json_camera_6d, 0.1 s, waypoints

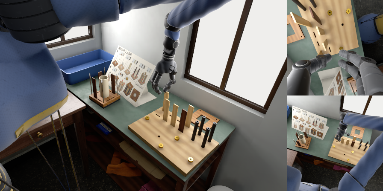R 98 -34 1134, -12 83 54, -92 12 -39, 18, tips 0 -21 176, 15 20 178, -15 19 178. Camera 1611, 5 -83 -56
{"arm": {"position": [0.098, -0.034, 1.134], "rotation": [0.384, 0.540, -0.749, -0.915, 0.117, -0.385], "gripper": 0.018, "thumb": [0.000, -0.021, 0.176], "index": [0.015, 0.020, 0.178], "middle": [-0.015, 0.019, 0.178]}}

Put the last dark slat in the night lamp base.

{"arm": {"position": [0.171, 0.002, 1.096], "rotation": [0.564, 0.491, -0.664, -0.818, 0.225, -0.529], "gripper": 0.018, "thumb": [0.000, -0.021, 0.176], "index": [0.015, 0.019, 0.178], "middle": [-0.015, 0.020, 0.178]}}
